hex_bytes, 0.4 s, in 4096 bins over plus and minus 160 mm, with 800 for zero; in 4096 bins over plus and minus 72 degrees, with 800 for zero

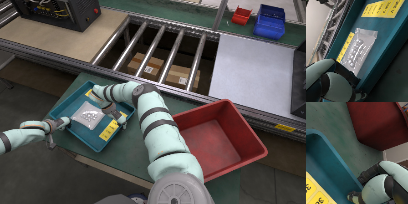R -146 746 343, -9 99 -13, 83 0 -56, 0, tips 13 34 104, 18 45 105, 3 45 106. L -407 745 337, -20 97 14, -56 0 -83, 0, tips 13 -34 105, 18 -44 106, 2 -44 105. Camera 774, 1 84 55, 100 -2 0

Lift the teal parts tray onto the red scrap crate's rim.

94A81C7D57CD8066AFFF081B88D7947F97A27C280D7C77DB9D48B078A7AD8066C3FFF8008008007FE8107FB800800800
